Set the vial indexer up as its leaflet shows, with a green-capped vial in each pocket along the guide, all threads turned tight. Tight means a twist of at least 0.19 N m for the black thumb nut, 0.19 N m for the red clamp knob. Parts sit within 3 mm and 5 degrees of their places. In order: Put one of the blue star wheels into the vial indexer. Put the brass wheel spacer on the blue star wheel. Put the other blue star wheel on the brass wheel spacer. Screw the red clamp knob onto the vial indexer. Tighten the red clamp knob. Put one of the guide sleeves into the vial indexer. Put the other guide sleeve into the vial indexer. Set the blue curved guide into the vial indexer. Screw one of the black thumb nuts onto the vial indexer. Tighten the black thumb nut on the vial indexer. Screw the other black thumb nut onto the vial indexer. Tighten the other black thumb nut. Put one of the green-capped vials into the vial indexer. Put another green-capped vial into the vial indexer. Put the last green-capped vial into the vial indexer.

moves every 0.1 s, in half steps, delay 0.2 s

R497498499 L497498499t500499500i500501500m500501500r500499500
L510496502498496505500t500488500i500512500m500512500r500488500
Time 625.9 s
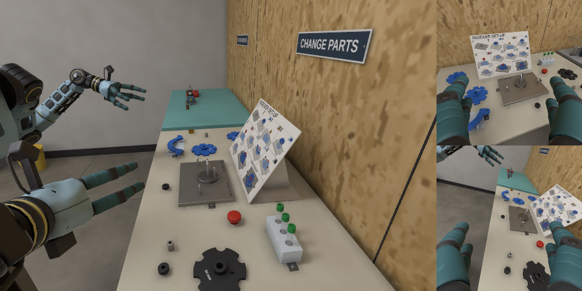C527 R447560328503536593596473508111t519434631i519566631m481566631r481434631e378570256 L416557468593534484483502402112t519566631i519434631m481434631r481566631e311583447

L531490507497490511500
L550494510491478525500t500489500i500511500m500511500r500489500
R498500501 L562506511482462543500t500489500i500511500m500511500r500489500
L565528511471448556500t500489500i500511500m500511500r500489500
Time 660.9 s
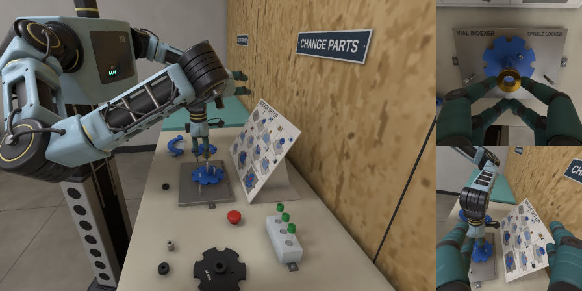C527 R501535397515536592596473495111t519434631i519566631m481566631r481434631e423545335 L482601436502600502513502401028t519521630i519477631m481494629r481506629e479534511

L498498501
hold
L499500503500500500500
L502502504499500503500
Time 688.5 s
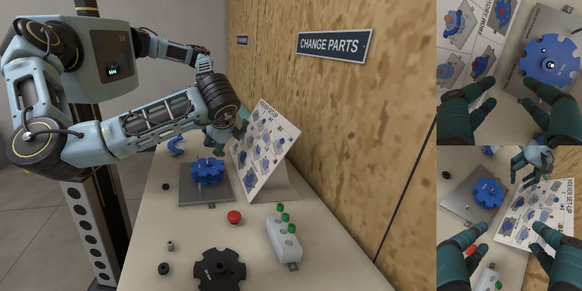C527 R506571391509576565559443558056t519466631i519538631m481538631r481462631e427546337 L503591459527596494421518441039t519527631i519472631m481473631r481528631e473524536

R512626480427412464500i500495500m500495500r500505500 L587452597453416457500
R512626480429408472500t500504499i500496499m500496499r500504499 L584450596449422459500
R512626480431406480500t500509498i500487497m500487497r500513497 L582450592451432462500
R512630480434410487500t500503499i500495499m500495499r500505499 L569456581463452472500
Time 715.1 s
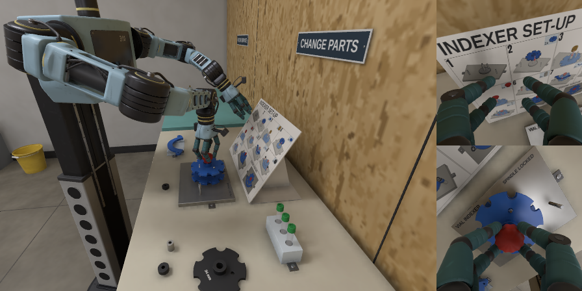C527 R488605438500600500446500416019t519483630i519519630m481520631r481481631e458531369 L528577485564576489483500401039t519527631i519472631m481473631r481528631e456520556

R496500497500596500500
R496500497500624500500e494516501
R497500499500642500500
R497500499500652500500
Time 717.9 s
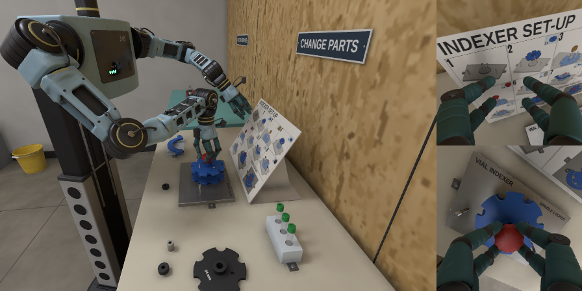C527 R488605438500600500556500417018t519483630i519518630m481519630r481481631e438562380 L528577485564576489483500401039t519527631i519472631m481473631r481528631e456520556

R496500497500634500500i501480491m501478490r501523490
R497500499498610501500i501480491m501478490r502523490e477514534
R497500499498574501500i502480491m502478490r502523490
Ri502480491m502478490r502523490
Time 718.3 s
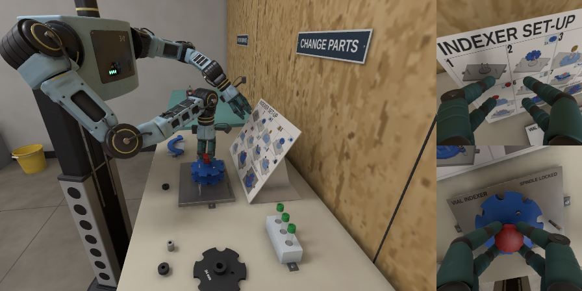C527 R488605438500600501479501402018t519483630i519518630m481519630r481481631e432566386 L528577485564576489483500401039t519527631i519472631m481473631r481528631e456520556

Ri502480491m502478491r502523490
Rt499510497i502483493m502481493r502520492
Rt499508498i502486495m502485495r502517494
Ri502486495m502485495r502517494
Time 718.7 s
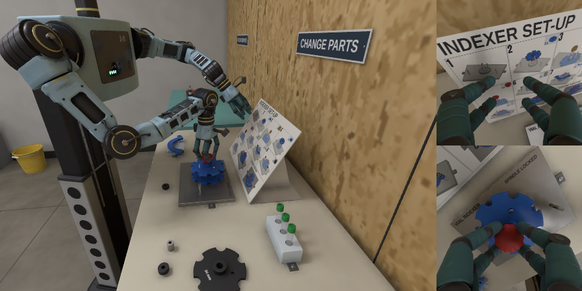C527 R488605438500600500449500414018t519483630i519518630m481519630r481481631e431567389 L528577485564576489483500401039t519527631i519472631m481473631r481528631e456520556

Rt499506498i501489496m501488496r501513496
Rt500502499i500496499m500496499r500504499
Rt500499500i500501500m500501500r500499500
Rt500497500i500503500m500503500r500497500
Rt500495500i500505500m500505500r500495500
Rt500492500i500507500m500507500r500493500
Rt499492500i500508500m500506500r500494499
Rt499496500i500504500m500502500r500497499
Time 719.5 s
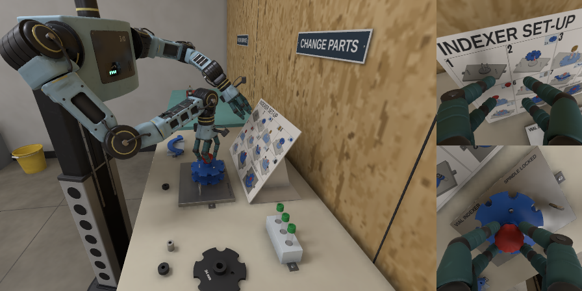C527 R488605438500600500449500414027t519478631i519522631m481524631r481477631e431567389 L528577485564576489483500401039t519527631i519472631m481473631r481528631e456520556

R498498496500496500500
R498498496500470500500r500501500
R498500496502440499500
R497500499502402499500
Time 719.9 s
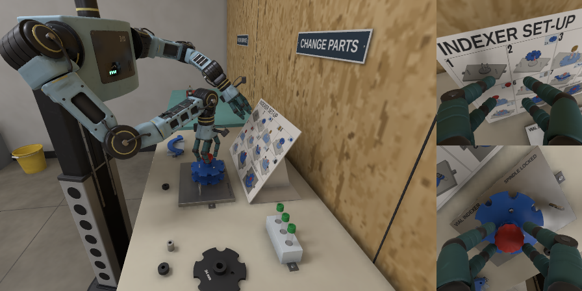C527 R488605438500600500452500412038t518473631i519527631m481527631r481473631e431567389 L528577485564576489483500401039t519527631i519472631m481473631r481528631e456520556

R499498498502376499500
R496498497500358500500e539472457
R498498496500350500500
R498498496500346500500
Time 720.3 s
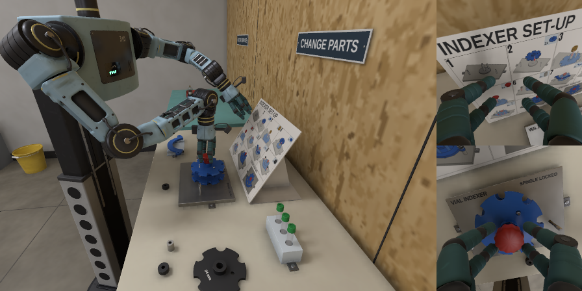C527 R488605438500600500507500400038t518473631i519527631m481527631r481474631e435564384 L528577485564576489483500401039t519527631i519472631m481473631r481528631e456520556

R498500496500346500500
R496500497501346502500
R497498499501346502500
R498498496501344502500e536460470
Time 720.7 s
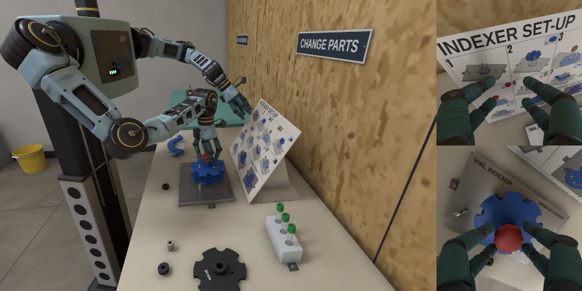C527 R488605438501600499578499437038t518473631i519527631m481527631r481474631e440560378 L528577485564576489483500401039t519527631i519472631m481473631r481528631e456520556

R499498498501344502500
R498498496501344502500
R498500496501344502500
R496498497501344502500
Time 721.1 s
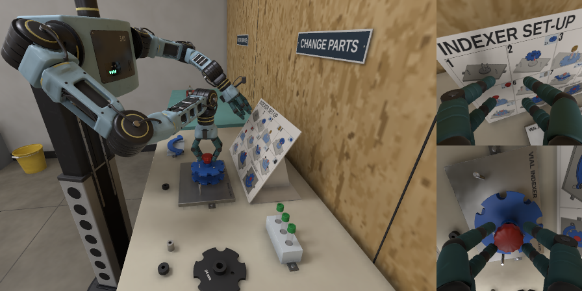C527 R488605438501600499599499514038t518473631i519527631m481527631r481474631e445554374 L528577485564576489483500401039t519527631i519472631m481473631r481528631e456520556

R497498499501346502500
R497498499501346502500
R499498498500346500500
R498500496500344500500e526462489
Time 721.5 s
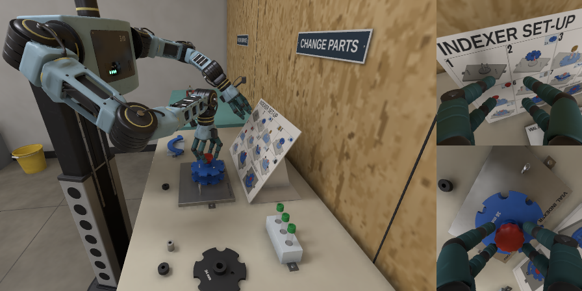C527 R488605438500600500565500576038t518473631i519527631m481527631r481474631e448550372 L528577485564576489483500401039t519527631i519472631m481473631r481528631e456520556

R498500496500344500500
R498500496501344502500
R497498499501344502500
R497498499500344500500
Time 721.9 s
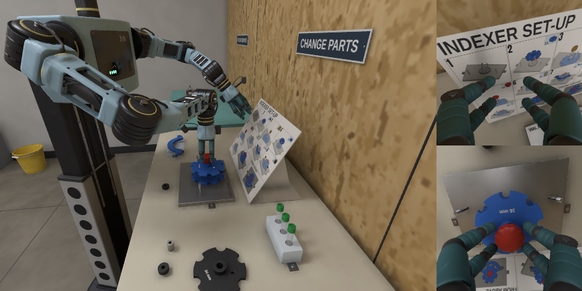C527 R488605438501600500478500598038t518473631i519527631m481527631r481474631e453543370 L528577485564576489483500401039t519527631i519472631m481473631r481528631e456520556

R497498499500344500500
R497498499500344500500
R497498499500344500500
R496498497500344500500e516466501
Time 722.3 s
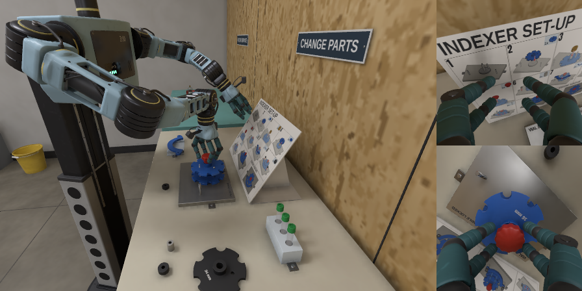C527 R488605438500600500414500550038t518473631i519527631m481527631r481474631e455539369 L528577485564576489483500401039t519527631i519472631m481473631r481528631e456520556

R499498498500346500500
R498498496500346500500
R499498498500350500500
R496498497500366500500
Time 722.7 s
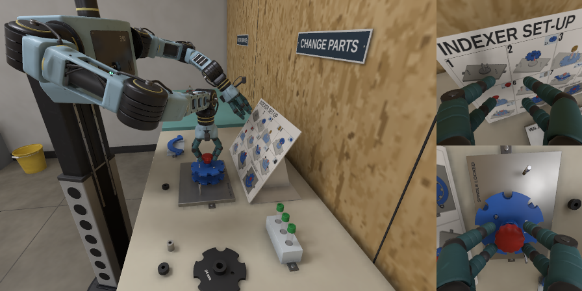C527 R488605438500600500404500471038t518473631i519527631m481527631r481474631e457534369 L528577485564576489483500401039t519527631i519472631m481473631r481528631e456520556

R497498499502390499500t500504500i500496500m500495500r500505500
R496500497500426500500
Rt500504500i500496500m500495500
Rt500504500i500496500m500495500r500505500
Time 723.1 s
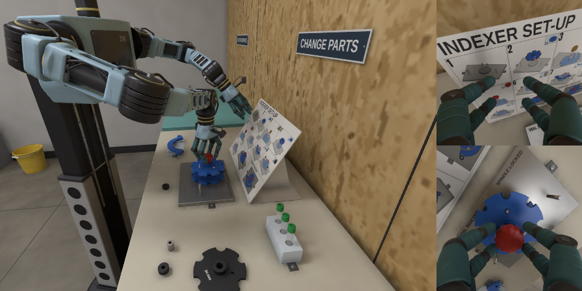C527 R488605438500600500437500423035t518475631i519526631m481525631r481475631e458532369 L528577485564576489483500401039t519527631i519472631m481473631r481528631e456520556

Rt500504500i500496500m500495500r500502500
Rt500504500i500496500m500501500r500499500
Rt500499500i500496500m500501500r500499500
Ri500499500
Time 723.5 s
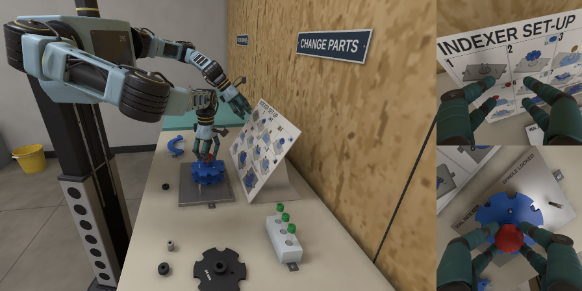C527 R488605438500600500446500416026t518479631i519521631m481521631r481478631e459531369 L528577485564576489483500401039t519527631i519472631m481473631r481528631e456520556

Rt500505498i500493498m500489497r500510497
Rt500511497i500486495m500483494r500517495
R499498498502504499500t500512497i500485495m500482494r500518494
R499498498502528499500i500486495
R499498498500560500500i500486495
R499498498500596500500
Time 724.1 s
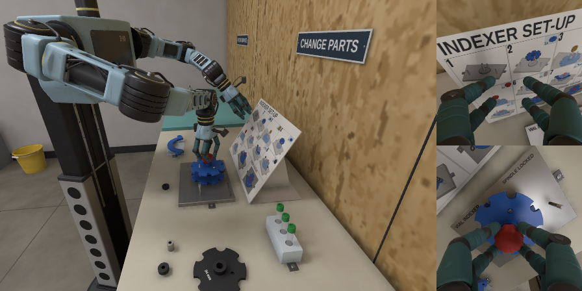C527 R488605438500600500446500416021t518481630i519518630m481520631r481480631e459531369 L528577485564576489483500401039t519527631i519472631m481473631r481528631e456520556

R499498498500624500500t500508497e494516501
R499498498500642500500t500510497i500484494m500481493r500517494
R497498499500650500500t500511496i500481492m500479492r500520492
R499498498500654500500t500512495i500479491m500477490r500522491
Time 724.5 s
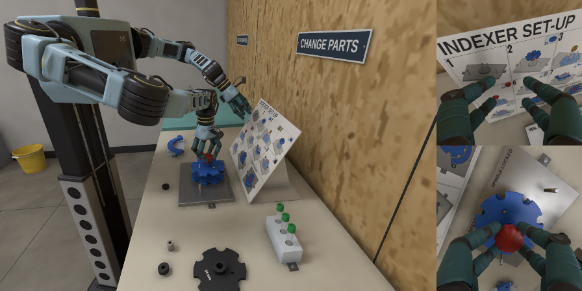C527 R488605438500600500417500444020t519481630i519518630m481520631r481480631e458533369 L528577485564576489483500401039t519527631i519472631m481473631r481528631e456520556

R499498498500656500500
R499498498500656500500
R499498498500656500500m500477490
R499498498500656500500e487526505
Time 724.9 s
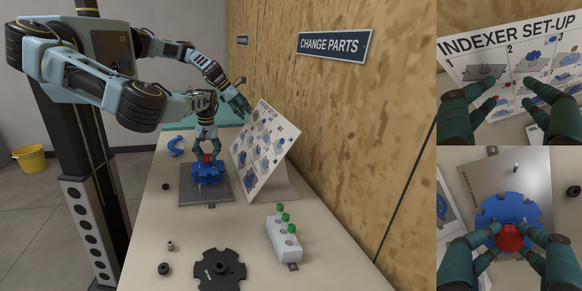C527 R488605438500600500402500520019t519483630i519518630m481520631r481481631e456537369 L528577485564576489483500401039t519527631i519472631m481473631r481528631e456520556

R499498498500656500500
R499498498499654498500
R499500498500654500500
R499498498500654500500
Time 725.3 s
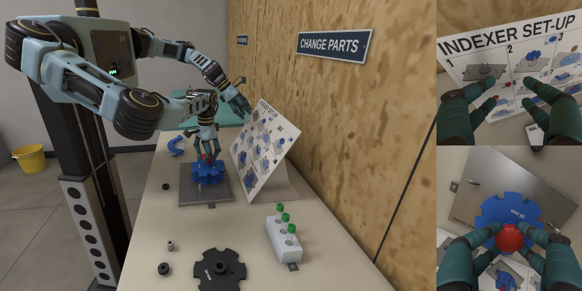C527 R488605438500600500457500590019t519483630i519518630m481520631r481481631e453543370 L528577485564576489483500401039t519527631i519472631m481473631r481528631e456520556

R499500498500656500500
R499500498500656500500e481530512
R499500498500656500500
R499500498500656500500
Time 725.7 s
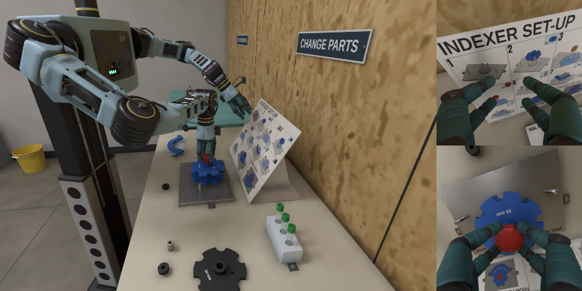C527 R488605438500600500537500593019t519483630i519518630m481519630r481481631e450548371 L528577485564576489483500401039t519527631i519472631m481473631r481528631e456520556

R498498496500656500500
R498498496500656500500
R498500496500654500500
R498500496500654500500
